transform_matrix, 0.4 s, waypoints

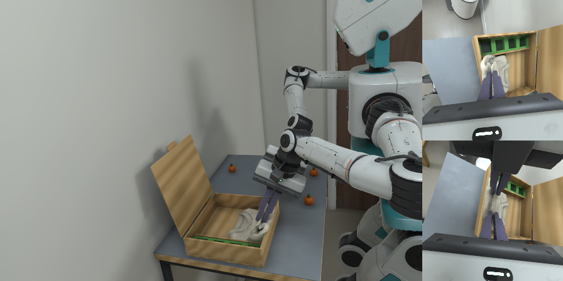R 365 280 83, 32 52 -79, 91 5 41, 7. L 361 363 82, 41 2 -91, 91 5 41, 6. Base. Camera 120 1075 609, 43 -83 -34, -90 -41 -14
right matrix: -0.255 0.911 0.325 0.365 0.851 0.052 0.523 0.280 0.459 0.409 -0.788 0.083; gripper: 0.007
left matrix: -0.058 0.912 0.407 0.361 0.998 0.053 0.022 0.363 -0.001 0.408 -0.913 0.082; gripper: 0.006
base: 0.000 0.000 0.000

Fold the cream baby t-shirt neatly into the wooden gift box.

right matrix: -0.262 0.904 0.337 0.371 0.851 0.051 0.523 0.279 0.456 0.423 -0.783 0.074
left matrix: -0.058 0.905 0.422 0.368 0.998 0.052 0.025 0.363 0.001 0.423 -0.906 0.073; gripper: 0.007
